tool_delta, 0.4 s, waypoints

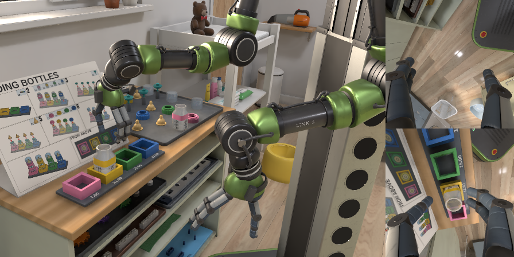R -210 457 957, 0 100 0, 78 0 -63, 64, tips 0 -41 145, 12 40 146, -12 40 147. L 100 545 675, -30 95 -5, 94 30 16, 126, tips 0 75 145, 12 -74 147, -12 -74 147. Base. Camera 592, 2 41 91, 100 -5 0

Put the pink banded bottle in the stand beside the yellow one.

R626478492501501557501t500500500i500501500m500500500 L500500500500500500500 B500500500
